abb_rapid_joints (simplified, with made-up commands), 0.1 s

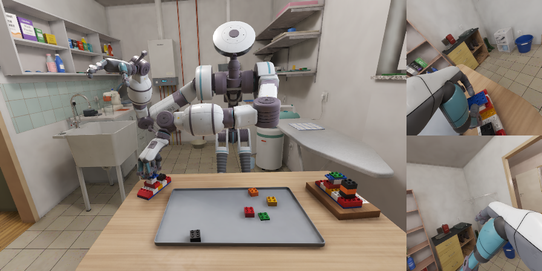R joints 22 59 46 136 -138 78 -99, 567 -548 495, 82 20 -54, 45 -80 39, 119, tips 21 -14 152, 30 130 154, 6 130 155. L joints 100 -6 -92 83 39 -76 77, 663 -381 74, 2 -2 -100, -95 32 -3, 13, tips 25 -34 134, 27 -79 136, 9 -56 79. Torso joints 469. Camera 1380 -53 482, -95 -12 -29, -11 99 -5
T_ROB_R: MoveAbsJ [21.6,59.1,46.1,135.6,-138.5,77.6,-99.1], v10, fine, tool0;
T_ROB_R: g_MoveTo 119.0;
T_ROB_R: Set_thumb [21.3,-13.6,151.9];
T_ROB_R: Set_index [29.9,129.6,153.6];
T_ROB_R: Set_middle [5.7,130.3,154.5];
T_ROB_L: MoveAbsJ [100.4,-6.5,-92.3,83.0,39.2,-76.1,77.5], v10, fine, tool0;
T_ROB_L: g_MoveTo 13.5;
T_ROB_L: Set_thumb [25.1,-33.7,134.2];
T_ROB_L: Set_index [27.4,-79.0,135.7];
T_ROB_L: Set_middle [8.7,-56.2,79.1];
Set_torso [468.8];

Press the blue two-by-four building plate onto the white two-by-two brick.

T_ROB_R: Set_thumb [21.2,-13.5,151.9];
T_ROB_L: MoveAbsJ [99.9,-6.0,-91.6,83.1,39.2,-75.7,78.4], v30, fine, tool0;
T_ROB_L: g_MoveTo 0.0;
T_ROB_L: Set_thumb [27.3,-53.8,124.2];
T_ROB_L: Set_index [29.9,-60.0,125.7];
T_ROB_L: Set_middle [8.7,-56.2,79.0];
